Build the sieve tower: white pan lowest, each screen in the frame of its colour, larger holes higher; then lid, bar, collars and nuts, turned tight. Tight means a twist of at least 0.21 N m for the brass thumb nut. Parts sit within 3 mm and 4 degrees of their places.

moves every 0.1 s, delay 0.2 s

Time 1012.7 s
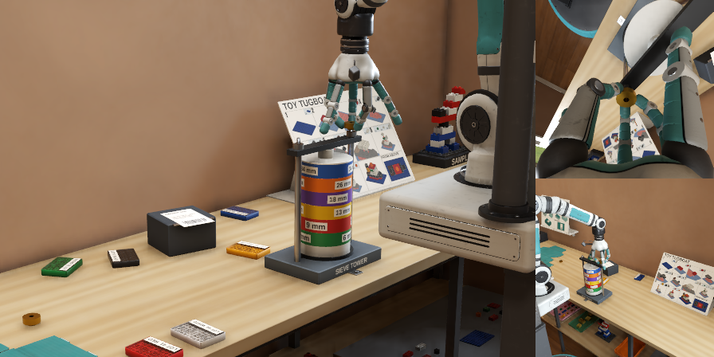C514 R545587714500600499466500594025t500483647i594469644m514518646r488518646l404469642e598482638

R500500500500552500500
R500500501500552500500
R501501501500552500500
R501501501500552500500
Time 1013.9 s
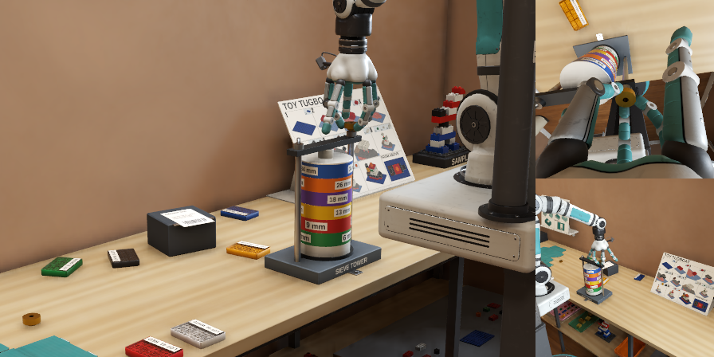C514 R544587715499600500588500453025t500482646i594469644m513518646r486517646l404469642e597483639

R502500501500510500500
hold
hold
Rt500507496i503499498m495494497r506494496
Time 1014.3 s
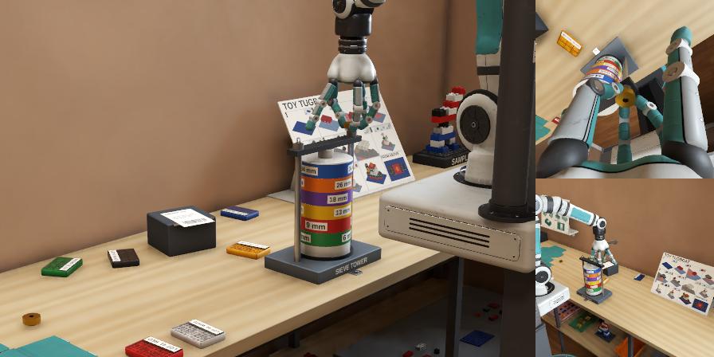C514 R544587715500600500573500431025t500483646i594469644m512518646r486518647l404469642e597483639

R502500500500498500500t500501500i501500500m500499500r501500500
R502500500500496500500t500499500m500501500r500501500
R502501500500493500500m500501500
R501501500500483500500t500500499m500501499r500501499
R501500500500471500500t500499500m501501500r500501500l499500499
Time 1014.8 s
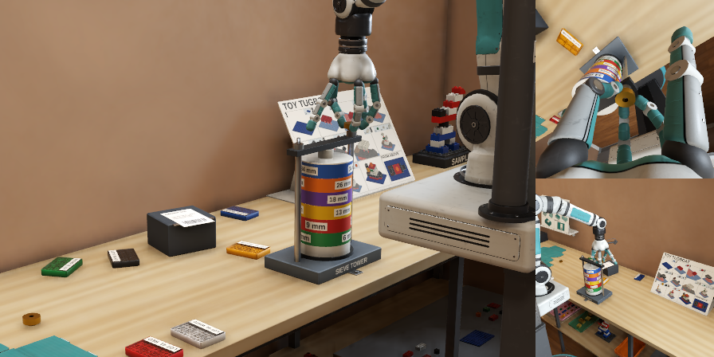C514 R544588715500600500576500435029t500480647i595469643m513520646r484519647l404469642e597483639

R501500500500460500500t500494500i504498497m503504500r498504500l496499497
R501499500500452501500t500491499i510497493m504504500r498505499l490497493
R501499500500449501500m503503500r499503499l489496492
R502499500500449500500t500497500i509497493m502501500r501501500l489496492
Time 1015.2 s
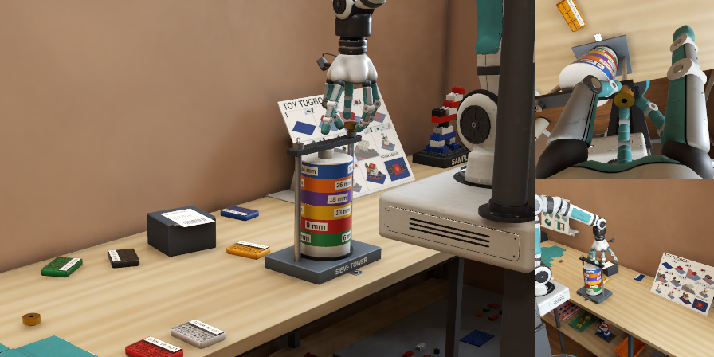C514 R544588715500600500599500488037t500475647i598468641m515522646r483522647l400468640e597483639

R502500500500449500500t500501501i508497493m500499501r501499501l492497493
R501500500500449500500i508497493
R501499500500449500500t500501500r501499500l497499497
R501499500500448501500l497499497
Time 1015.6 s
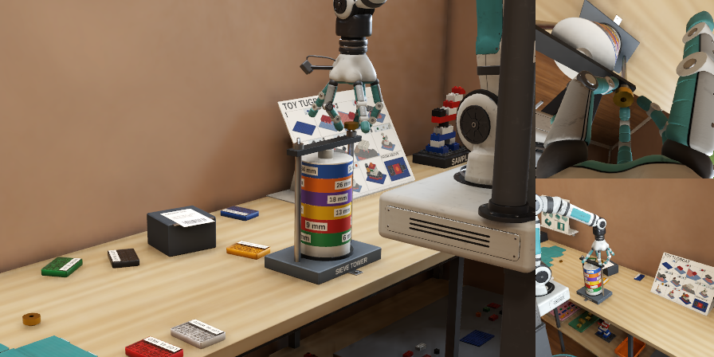C514 R545588715500600500579500562040t500473647i609464633m516523647r483523647l390464632e597483639

R501499500500448501500i501500499
R501499500500449500500l496499497
R501499500500449500500i501500499
R501500500500448500500l498499498
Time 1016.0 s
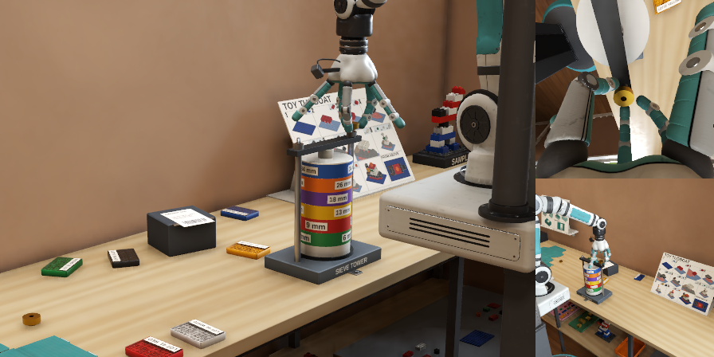C514 R545588715500600500511500599039t500473647i612464630m516522647r484522647l389464631e597483639

R501500500500448500500
R501499500500449500500
R501499500500449500500
R501499499500449500500
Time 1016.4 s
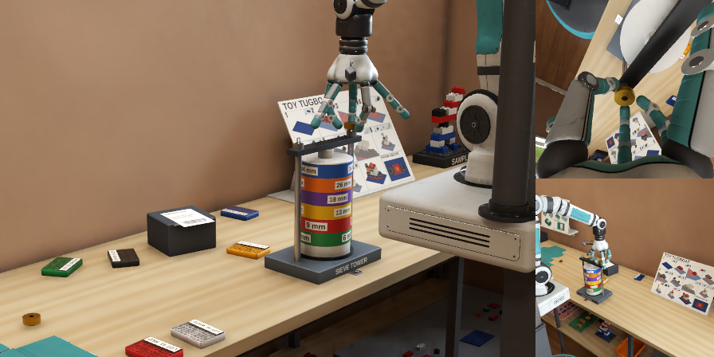C514 R545588715500600500436500577039t500473647i613463629m516522647r484522647l387463629e597483639

R501500499500449500500
R501500500500448501500
R501499500500448501500
R502499500500449500500
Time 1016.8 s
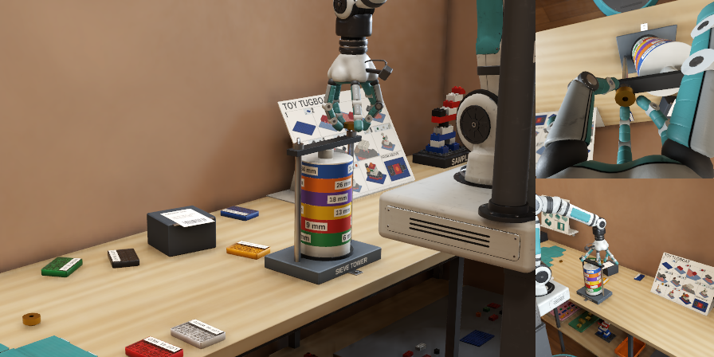C514 R545588715500600500400500508039t500473647i613463629m516522647r484522647l387463629e597483639

R502499500500449500500
R501499500500449500500
R501500500500449500500
R501500500500448500500
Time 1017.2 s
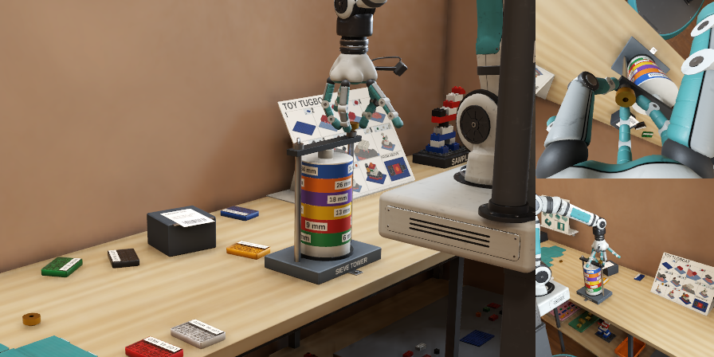C514 R545588715500600499424500435039t500473647i613463629m516522647r484522647l387463629e598483639

R501499500500448501500
R501499500500449501500
R501499500501449500500
R501500499501452500500
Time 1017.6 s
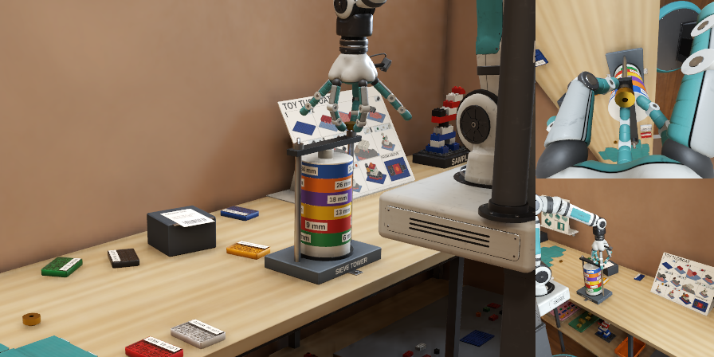C514 R545588715500600499493499400039t500473647i613463629m516522647r484522647l387463629e597483639

R501500499500471500500
R501499500500490500500
hold
hold
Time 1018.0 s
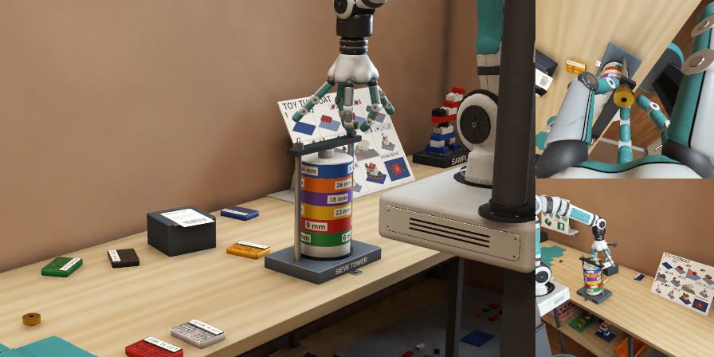C514 R545588715500600500538500408039t500473647i613463629m516522647r484522647l387463629e598483639

R501499500500501501500t500502500m499498500r501498500
R501499500500502501500t500505500m497495500r503496500
R501500500500502500500r503496500
R501500500500502500500t500505500m496495500r503496500
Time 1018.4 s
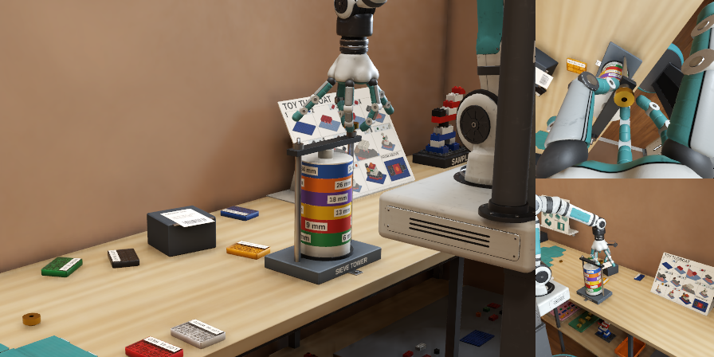C514 R545587715500600500538500407035t500475647i613463629m515521647r485521647l387463629e598482638

R501499500500503500500t500505500m496495500r503496500
R501499500500506500500t500501499m499498499r501499499
R501500500500517500500t500510494i497501503m494492494r506492495l502501502
R501500500500529500500t500520488i494502505m489485489r510484490l505502504
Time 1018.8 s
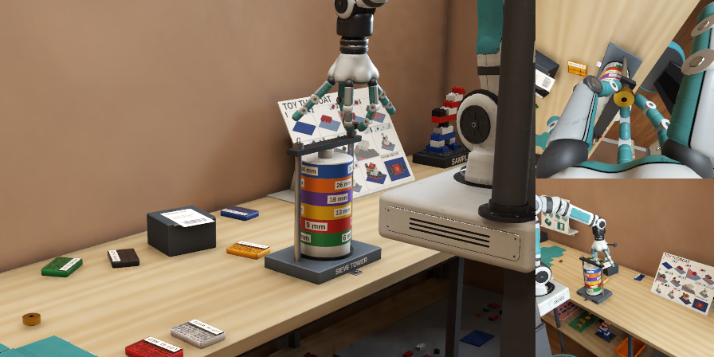C514 R545587715500600500534500406028t500478647i613463629m513518648r487519648l387463629e598482638

R501499500500539500500t500525484m485482486r513479486l507503506
R501499501500547500500i494502505r512479486l506502505
R501499501500551500500i494502505l506502505
R500498501500552500500i494502505r511478486l506502505
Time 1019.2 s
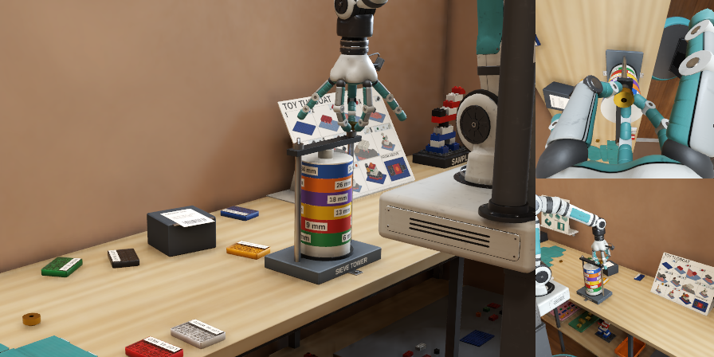C514 R545588714500600500476500403024t500481645i607465634m512516646r489519646l393466634e598483639

R500498501500552500500t500522486i494502504l506502504
R501499501500551500500i494502504r510478486l506502504
R501499501500551500500i494502504l506502504
R501498502500552500500i494502504l506502504
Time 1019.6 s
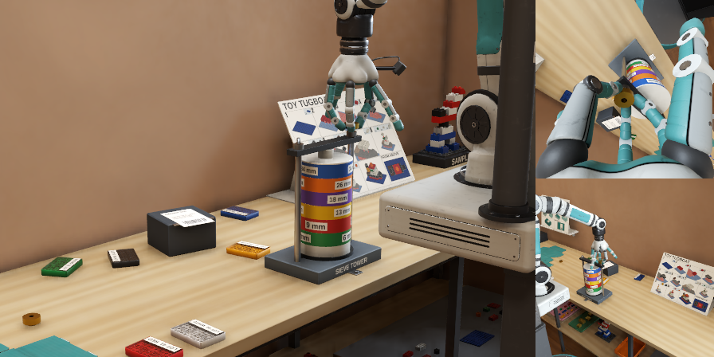C514 R545588714500600500414500449024t500481645i599468640m512515646r489519646l401468640e598482639

R501499502500552500500
R502499502500551500500
R502498502500551500500
R502498502500552499500m485483487r509477486
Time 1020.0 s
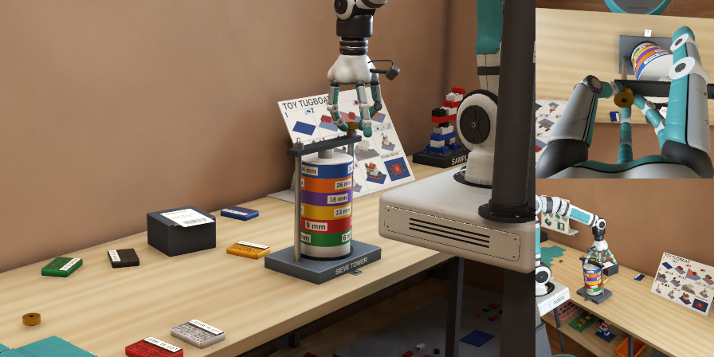C514 R545588714500600500403500526024t500481645i594470643m512515646r490518646l406470643e598482639

R502499502500552499500
R503499502500551500500
R503498502500551500500
R503499501500551500500
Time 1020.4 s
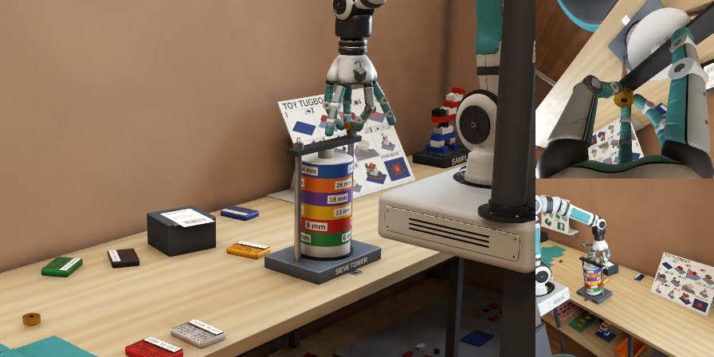C514 R544588714500600499451500587024t500480645i594470644m512515646r489518646l406470644e597483639

R503499501500551500500
R504498501500552500500m485484487r508477486
R504499500500552499500
R504499500500551499500
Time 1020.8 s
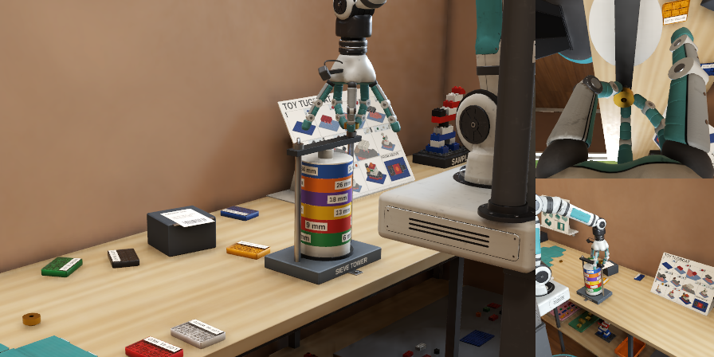C514 R544588715499600500518501598024t500480645i594470644m512515646r489518646l406470644e597483639

R504498500500551500500
R503499499500552500500
R503499499500552500500
R503498499500551500500
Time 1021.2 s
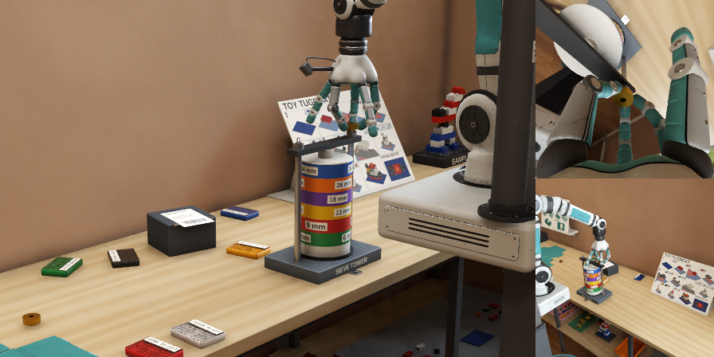C514 R545588715500600500588500547024t500480646i594470644m511515646r488517646l406470644e597483639

R502499499500551500500
R502499498499552500500t500524485m487485488
R502498498499552500500
R501499499500548499500
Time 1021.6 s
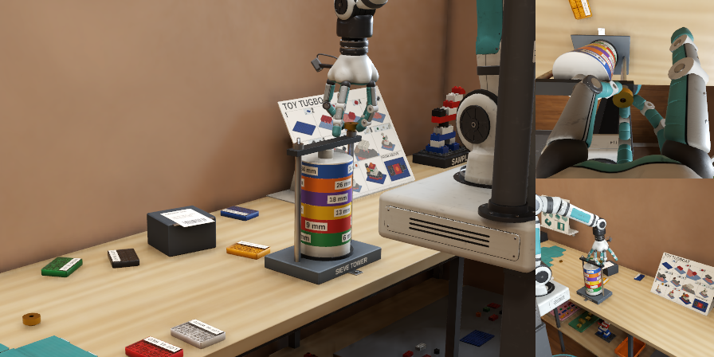C514 R545588715499600500596500470024t500480646i594470644m510515646r487517646l406470644e598483639

R501499499500529499500
R500498499500510500500
hold
hold
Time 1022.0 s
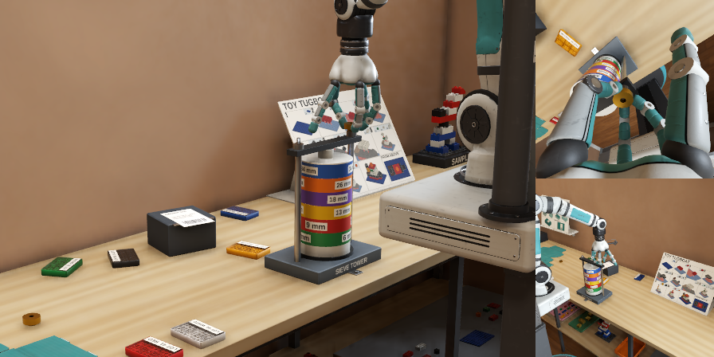C514 R545588715500600500572500431024t500480645i594470644m510516646r487517646l406470644e597483639

R500499499500499500500t500518490m491488492r509483490
R500499499500498500500t500506497m497496498r503494497
R500498499500496500500t500499500m500501500r499500500
R500499499500493500500
R500499499500483500500t500500499m500500499r500500499
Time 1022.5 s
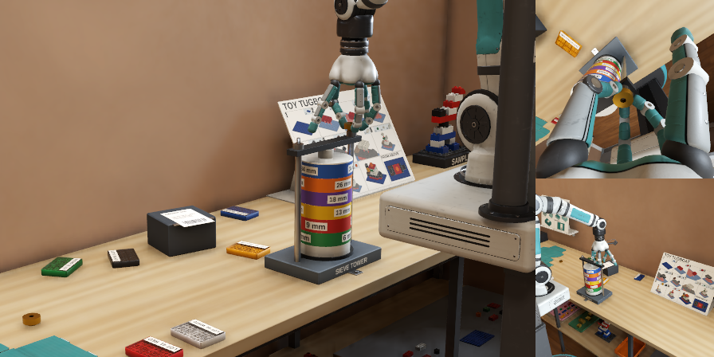C514 R545588715500600500573500432025t500479646i594470644m511516646r487518646l406470644e598483639

R501499499500470500500t500500499m500500499r500500499
R501499500500459501500t500498499m502501499r499502499
R501499500500452501500t500497499m502502499r498503500
R501500500500449500500m502502500
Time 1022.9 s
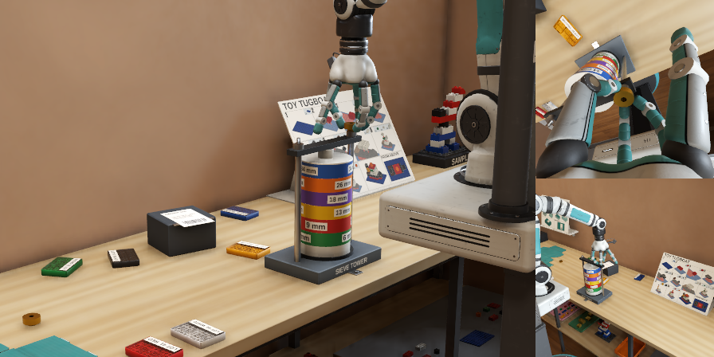C514 R545588715500600500592500460029t500477646i594470644m511519646r486518646l406470644e598482639

R501500500500449500500t500499501i509497494m503503501r499502501l491497494
R501499500500449500500t500499501i511496493l489496493
R501499500500448500500t500499501i511496493l489496492
R501499500500448500500i509497493r500501500l491497493
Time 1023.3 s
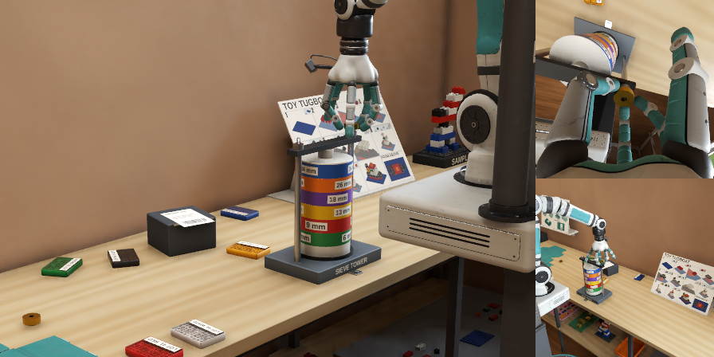C514 R545588715500600500593500536035t500474646i597468641m514521646r484521646l403468641e598482639

R501500500500449500500i506498495m501501500l492498494
R501500500500449500500l493498494
R501499500500448500500i504499497
R501499500500448500500i504499496l497499497
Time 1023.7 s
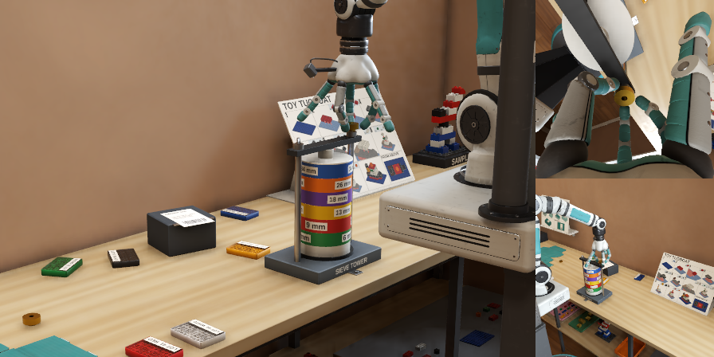C514 R545588715500600500540500592037t500473646i607465634m515522646r484522646l390465632e598483639

R501499500500449500500
R501500500500449500500i504499496
R501500500500449500500i504499496
R501499500499448500500
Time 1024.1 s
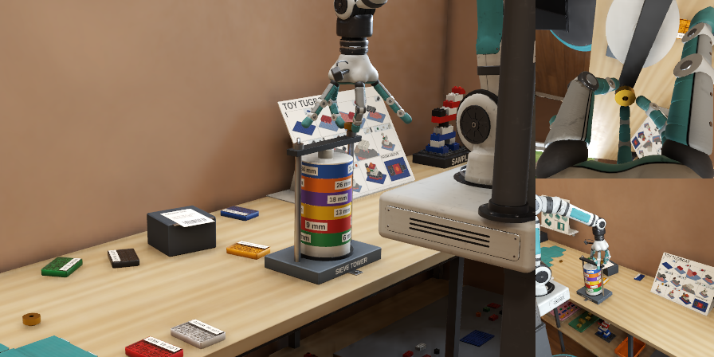C514 R545588715500600500462500593038t500473646i609465633m516522646r484522646l389464631e598482639

R501499500499448500500
R501500500500449501500
R501500500500449501500
R501499500500449500500
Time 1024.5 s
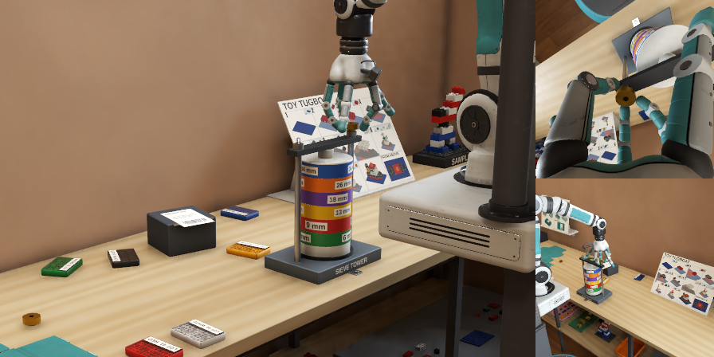C514 R545588715500600499407500537038t500473646i609465633m516522646r484522646l389464631e598483639

R501499500501448500500
R501499500501448500500
R501499500500449500500
R501500500500449500500
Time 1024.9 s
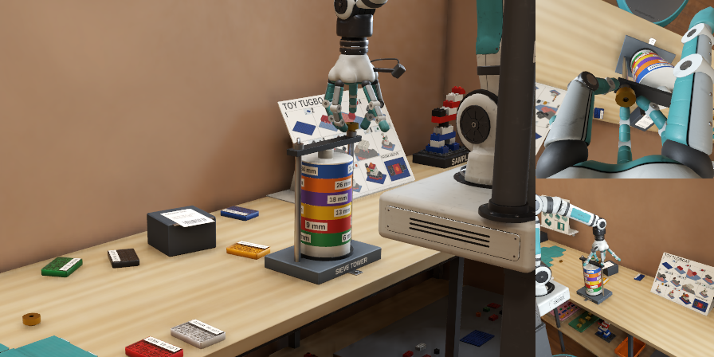C514 R545588715500600500408500460038t500473646i609465633m516522646r484522646l389464631e598482639

R501500500500448500500
R501499500500448500500
R501499500500449501500
R501499500500449501500
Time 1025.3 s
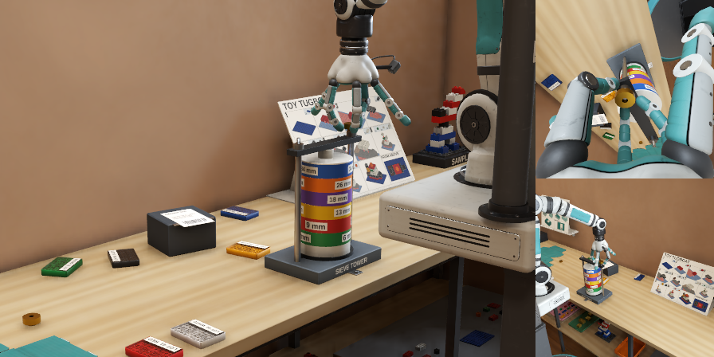C514 R545588715500600500465500406038t500473646i609465633m516522646r484522646l389464631e597483639

R501499500500452500500
R501500500500470500500
R501500500
hold
